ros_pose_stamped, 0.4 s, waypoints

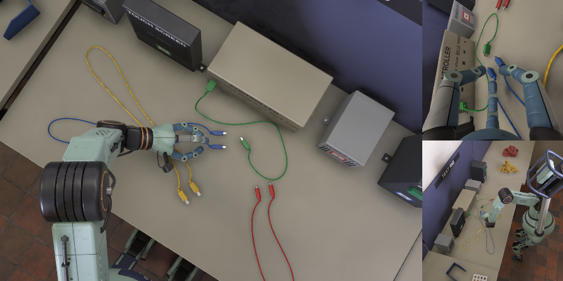R 482 78 52, 48 -74 -47, -26 39 -88, 28, tips 0 -22 147, 19 11 147, -19 11 147. Base. Camera 391 -10 1184, 10 6 -99, 54 -84 0
pose: {position: {x: 0.4819, y: 0.0778, z: 0.0515}, orientation: {x: -0.245, y: 0.821, z: -0.496, w: 0.143}}
gripper: {position: 0.0277}
thumb: {thumb_x: 0.0000, thumb_y: -0.0218, thumb_z: 0.1465}
index: {index_x: 0.0189, index_y: 0.0110, index_z: 0.1465}
middle: {middle_x: -0.0188, middle_y: 0.0110, middle_z: 0.1468}
base: {forward: 0.0000, left: 0.0000, turn_left: 0.000}

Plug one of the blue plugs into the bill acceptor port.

pose: {position: {x: 0.4859, y: 0.0653, z: 0.0445}, orientation: {x: -0.246, y: 0.820, z: -0.496, w: 0.143}}
gripper: {position: 0.0271}
index: {index_x: 0.0190, index_y: 0.0111, index_z: 0.1461}
middle: {middle_x: -0.0184, middle_y: 0.0107, middle_z: 0.1461}
base: {forward: 0.0001, left: -0.0001, turn_left: 0.000}
